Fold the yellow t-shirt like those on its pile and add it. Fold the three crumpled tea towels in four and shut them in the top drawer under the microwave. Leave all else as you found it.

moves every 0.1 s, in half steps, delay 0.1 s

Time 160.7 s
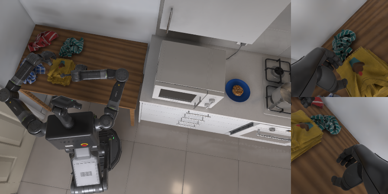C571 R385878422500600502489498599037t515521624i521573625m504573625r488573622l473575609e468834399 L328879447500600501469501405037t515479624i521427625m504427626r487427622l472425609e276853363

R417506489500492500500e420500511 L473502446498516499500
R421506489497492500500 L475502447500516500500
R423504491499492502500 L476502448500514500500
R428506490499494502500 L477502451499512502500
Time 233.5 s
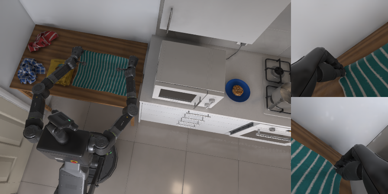C571 R485905471507587549513450586000t513547623i522550626m502551626r487547622l472549610e485876348 L376905488508587549487550414000t515457625i522451625m506446627r488453622l472452609e322867379

hold
hold
hold
hold
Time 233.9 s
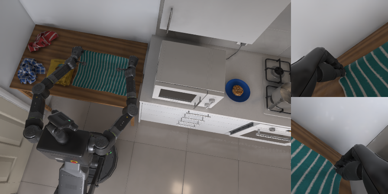C571 R485905471507587549513450586000t513547623i522550626m502551626r487547622l472549610e484876348 L376905488508587549487550414000t515457625i522451625m506446627r488453622l472452609e322867379

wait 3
R498494496 L500496497
R497486490 L499486492
R496474485497500500500 L496474485497500500500
R497466478e520484493 L494464478
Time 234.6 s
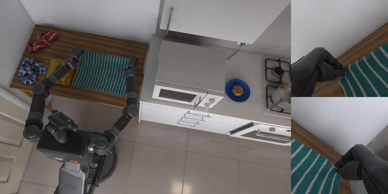C571 R484905471507587549513450586000t513547623i522550626m502551626r487547622l472549610e485876347 L376905487508587549487550414000t515457625i522451625m506446627r488453622l472452609e322867379

R496460475496500499500e523482489 L493462475497500500500
R496460472496500499500e523486489 L496462472494500501500
R494460471494500501500 L495462469
R493462465494500501500 L495460466494500501500
